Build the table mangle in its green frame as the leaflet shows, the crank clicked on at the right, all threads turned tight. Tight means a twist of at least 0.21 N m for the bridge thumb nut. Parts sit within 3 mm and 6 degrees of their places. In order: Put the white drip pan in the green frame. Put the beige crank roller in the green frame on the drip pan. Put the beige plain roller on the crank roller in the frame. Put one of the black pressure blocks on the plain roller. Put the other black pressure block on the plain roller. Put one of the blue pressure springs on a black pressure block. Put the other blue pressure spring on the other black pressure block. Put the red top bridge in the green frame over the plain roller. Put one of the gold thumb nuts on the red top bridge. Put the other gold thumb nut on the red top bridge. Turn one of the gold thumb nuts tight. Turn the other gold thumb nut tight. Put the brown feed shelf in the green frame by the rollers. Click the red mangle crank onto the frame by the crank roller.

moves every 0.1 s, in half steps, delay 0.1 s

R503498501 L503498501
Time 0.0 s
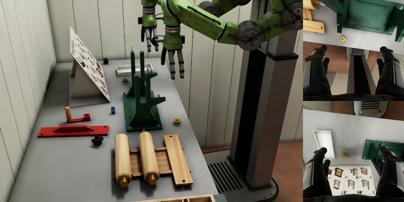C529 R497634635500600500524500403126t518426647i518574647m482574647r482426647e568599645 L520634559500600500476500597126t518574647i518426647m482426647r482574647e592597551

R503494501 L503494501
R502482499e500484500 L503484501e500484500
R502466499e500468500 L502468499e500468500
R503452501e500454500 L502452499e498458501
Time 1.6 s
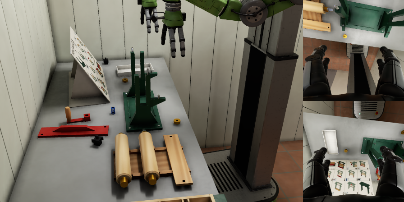C529 R496611636500600500524500403126t518426647i518574647m482574647r482426647e568576645 L520611559500600500477500597126t518574647i518426647m482426647r482574647e592574551

R441540530500502500500t500512504i500481505m500481505r500518505e451516501 L479518435
R426550537t500501500i500499500m500499500r500501500e443514504 L469508410e488500496
R424558545499502503500t500506502i500490503m500490503r500510503e466508503 L463502397e464496485
R434564553t500522502i500467502m500467502r500534502 L463500393
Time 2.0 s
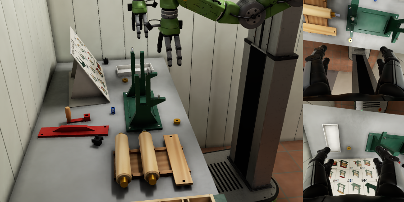C529 R483621642501600500523500403117t518432648i518565649m482565649r482435649e558579645 L515615544500600501476499597126t518574647i518426647m482426647r482574647e589576550

R460574563501504502500t500500499i500501499m500501499r500499499 L464500392
R484580570t500511500i500483500m500483500r500517500 L467500392
R501584571501502504500t500486496i500522495m500522495r500478495 L468498394
R510584570501502504500 L470498400
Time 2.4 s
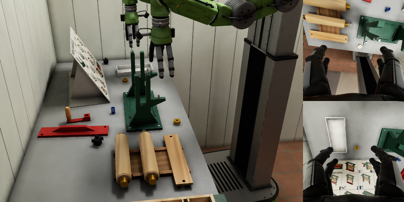C529 R475637656502600500521499402090t518444650i518550651m482550651r482450651e550583648 L507615521501600501476499597126t518574647i518426647m482426647r482574647e578574544

R516588568t500488497 L475498418
R517588566502502503500 L481500438e471486474
R519588562 L489498469
R521584558501502502500
